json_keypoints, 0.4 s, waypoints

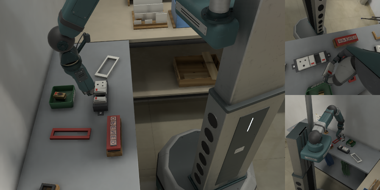R 146 543 122, 58 5 -82, -78 -25 -57, 25, tips 15 18 124, 15 73 125, 6 45 63. Base. Camera -585 604 779, 65 -26 -71, -39 -92 -2
{"arm": {"points": [76.3, 536.8, 220.2, 163.3, 548.6, 135.3, 127.8, 537.1, 109.5], "thumb": [14.9, 18.5, 124.0], "index": [15.0, 73.1, 125.3], "middle": [6.3, 44.7, 63.1]}, "base": [0.0, 0.0, 0.000]}

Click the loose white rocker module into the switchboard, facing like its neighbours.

{"arm": {"points": [107.9, 505.4, 232.1, 162.7, 524.9, 126.0, 145.0, 502.3, 117.0], "thumb": [16.4, 32.0, 122.1], "index": [16.7, 59.8, 123.0], "middle": [6.3, 44.7, 63.0]}, "base": [-0.1, 0.0, 0.000]}
